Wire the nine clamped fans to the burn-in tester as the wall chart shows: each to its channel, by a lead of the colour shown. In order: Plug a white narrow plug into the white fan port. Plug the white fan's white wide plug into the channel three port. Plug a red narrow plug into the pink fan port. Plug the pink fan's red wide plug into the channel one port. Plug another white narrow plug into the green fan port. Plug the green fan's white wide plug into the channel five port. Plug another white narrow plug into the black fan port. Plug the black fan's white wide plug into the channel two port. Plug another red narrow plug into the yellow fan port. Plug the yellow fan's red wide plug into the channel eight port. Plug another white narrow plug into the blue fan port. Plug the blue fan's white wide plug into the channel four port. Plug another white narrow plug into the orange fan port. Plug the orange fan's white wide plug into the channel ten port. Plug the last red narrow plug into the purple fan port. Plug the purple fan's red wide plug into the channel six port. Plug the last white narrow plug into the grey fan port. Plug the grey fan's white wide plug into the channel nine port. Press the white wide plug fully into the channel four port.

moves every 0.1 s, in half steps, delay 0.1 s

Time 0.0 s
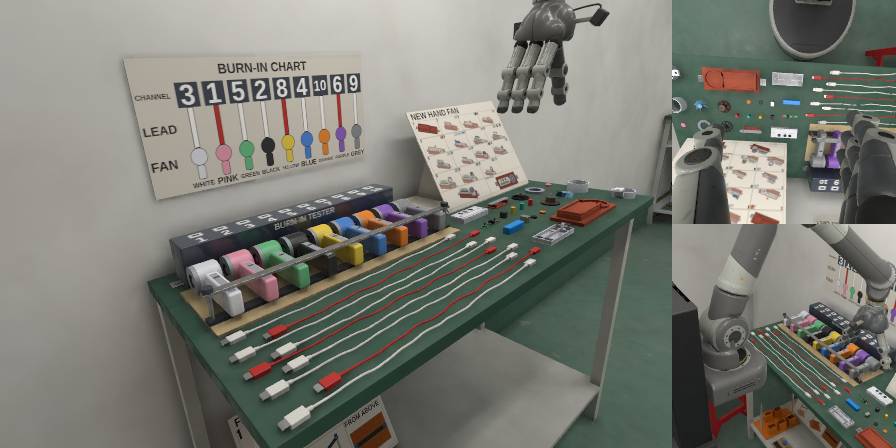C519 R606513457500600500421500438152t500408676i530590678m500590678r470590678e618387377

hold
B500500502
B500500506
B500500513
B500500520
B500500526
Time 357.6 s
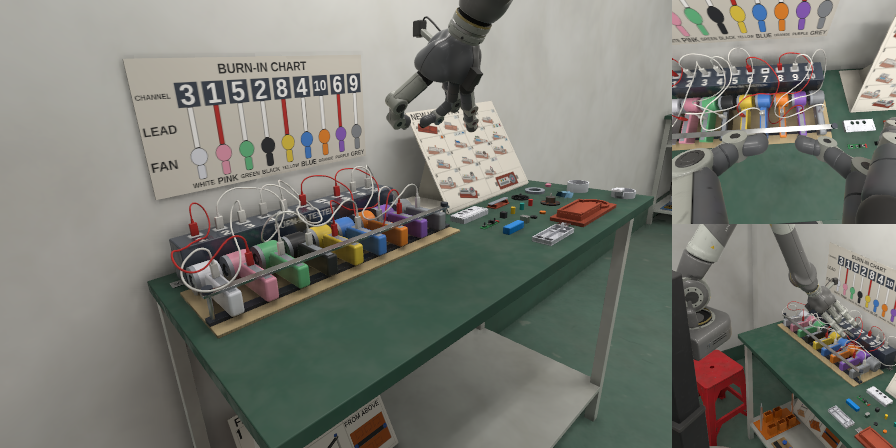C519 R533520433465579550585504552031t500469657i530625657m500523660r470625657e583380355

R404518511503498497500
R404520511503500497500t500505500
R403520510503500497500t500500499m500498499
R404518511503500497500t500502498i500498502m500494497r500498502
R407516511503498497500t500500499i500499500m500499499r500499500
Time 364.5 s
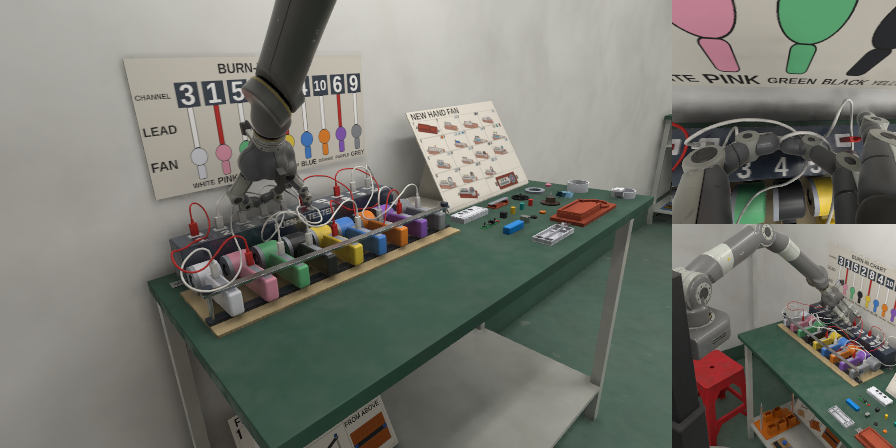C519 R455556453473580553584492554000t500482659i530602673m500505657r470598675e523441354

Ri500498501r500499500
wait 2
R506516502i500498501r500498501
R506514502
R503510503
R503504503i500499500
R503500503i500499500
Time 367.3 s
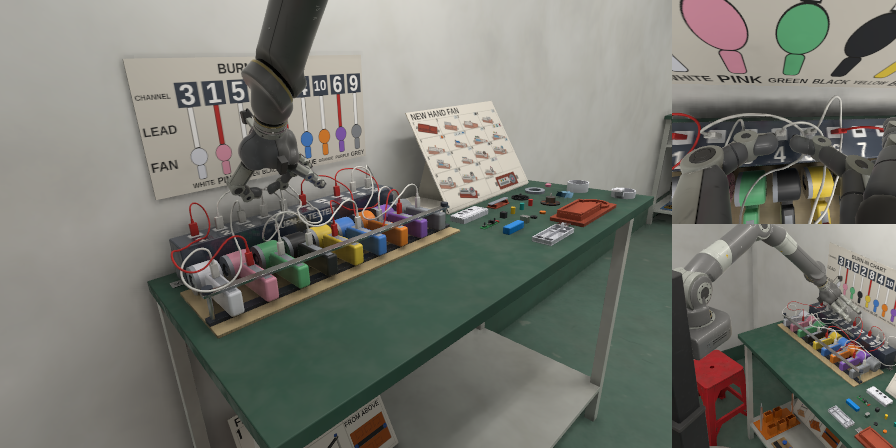C519 R457550449474580554584492554013t500480658i530624657m500517660r470625657e523434351

R500500500
hold
hold
R506482490
R512460479
R521440468
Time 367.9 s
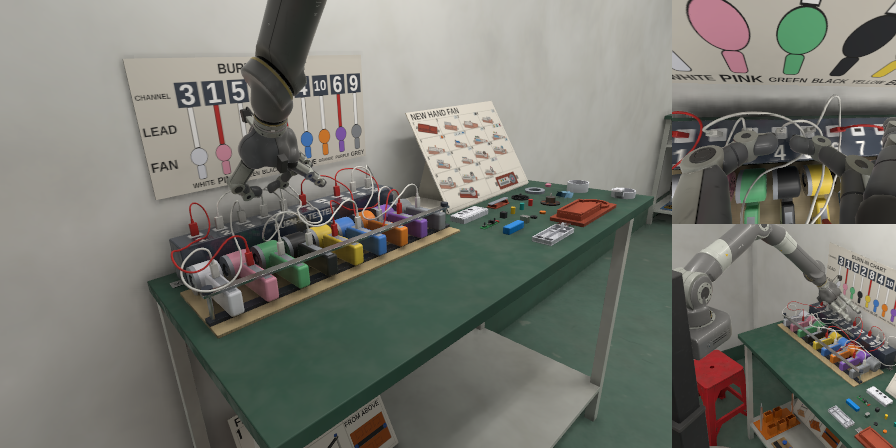C519 R458549448474581553584491554013t500480658i530624657m500517660r470625657e523432350

R534434460
R542438457500500500500
R549448458502500501500t500496500m500505500
R553464456500498503500t500487501m500513500
R559474455502498504500t500482503m500521506
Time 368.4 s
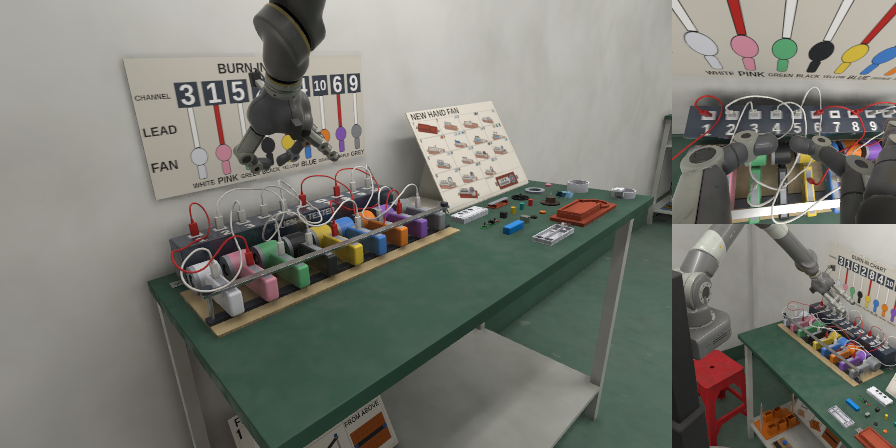C519 R467532438473580554584492554014t500480658i530624657m500518660r470625657e529412340

R560478457503496505500t500481509m500518510
R560480457503496505500t500486510m500513510
R562482458502498504500m500507507
R562482458500498506500t500496504
R560480457502496507500t500496502e541458482
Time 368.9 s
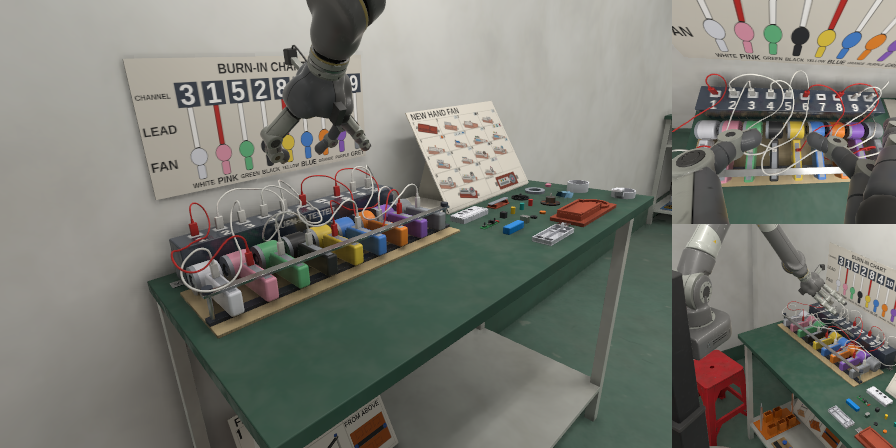C519 R484526425467577555582495557059t500458668i530624657m500541671r470625657e539396334

R560480457503496505500t500498501e538462477
R559482455503496505500e541462482
R559482458503498505500t500502499e543464486
R559482461500498506500t500501499e543466486
R554482461500496506500e540470490
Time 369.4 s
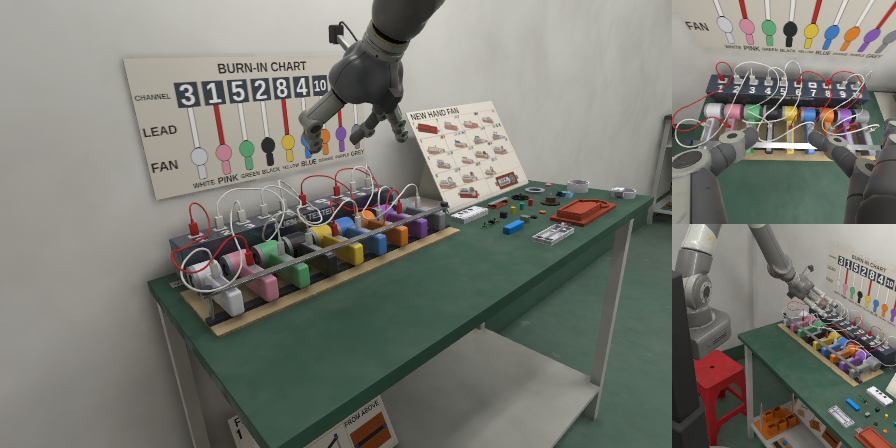C519 R501520413460573556581498559064t500455670i530624657m500542672r470625657e551385329

R537488471502498504500e529478493
R523494485
R510498495500500500500
hold
hold
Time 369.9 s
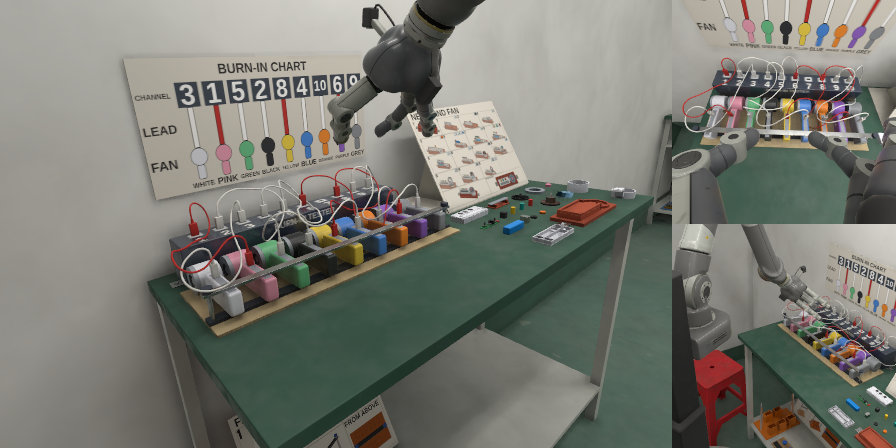C519 R510517407457571556580500561063t500456670i530624657m500542672r470625657e558380327

R500500500
hold
hold
hold
hold
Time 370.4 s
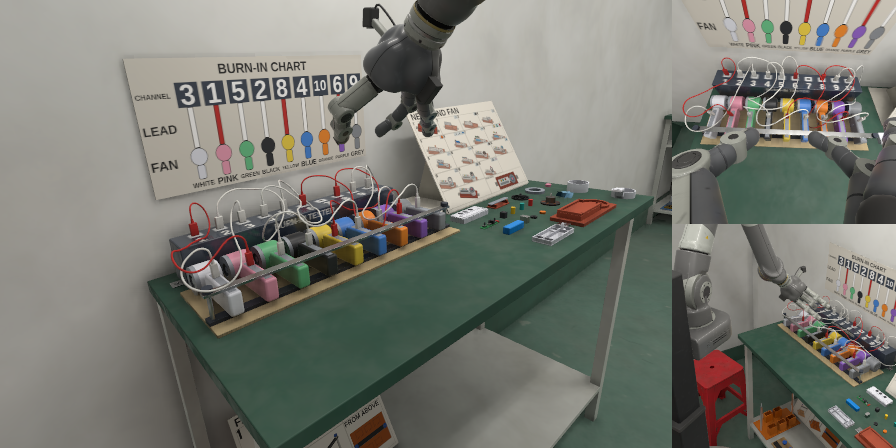C519 R510517407457571556580500561063t500456670i530624657m500542672r470625657e559380327

hold
hold
hold
hold
hold
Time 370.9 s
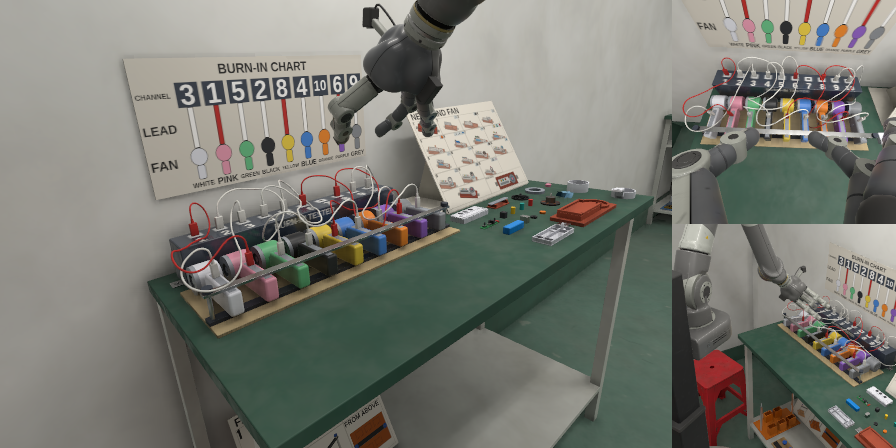C519 R510517407457571556580500561063t500456670i530624657m500542672r470625657e559380327

done
